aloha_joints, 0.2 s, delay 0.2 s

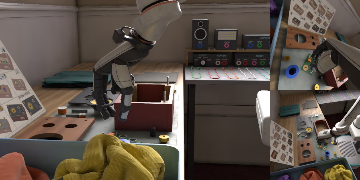R joints -38 15 118 -65 49 88, 549 242 100, -2 0 -100, 90 -43 -2, 27, tips 21 40 176, 34 88 178, 9 90 178, -14 57 94, -30 56 85. Torso joints 450. Base. Camera 257 999 347, 29 -93 -23, -96 -29 -2
[-0.656, 0.260, 2.053, -1.127, 0.859, 1.536, 0.20, 0.021, 0.040, 0.176, 0.034, 0.088, 0.178, 0.009, 0.090, 0.178, -0.014, 0.057, 0.094, -0.030, 0.056, 0.085, 0.450, 0.000, 0.000, 0.000]

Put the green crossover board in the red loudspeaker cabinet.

[-0.635, 0.299, 2.033, -1.166, 0.844, 1.582, 0.17, 0.022, 0.045, 0.176, 0.034, 0.088, 0.178, 0.009, 0.089, 0.178, -0.014, 0.057, 0.094, -0.030, 0.056, 0.085, 0.450, 0.000, 0.000, 0.000]
